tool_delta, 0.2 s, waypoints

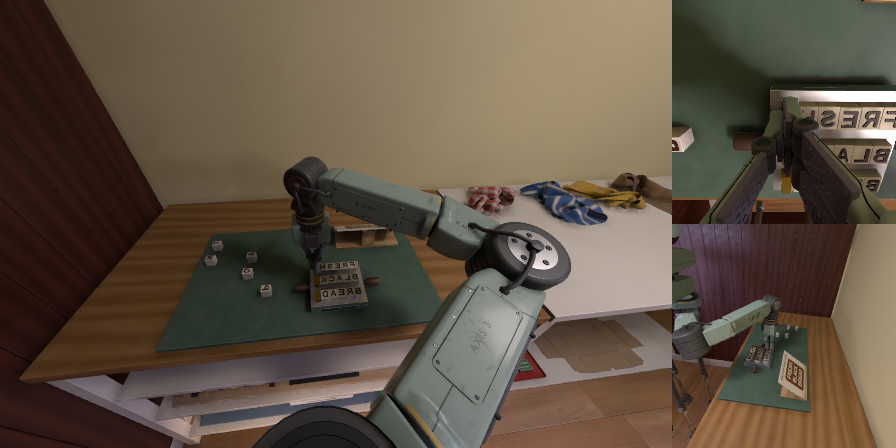R -57 447 399, 0 100 0, 99 0 11, 0. Base. Camera 514, 0 62 79, 100 0 0

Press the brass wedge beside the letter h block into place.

R500500514500500500501 B500500500
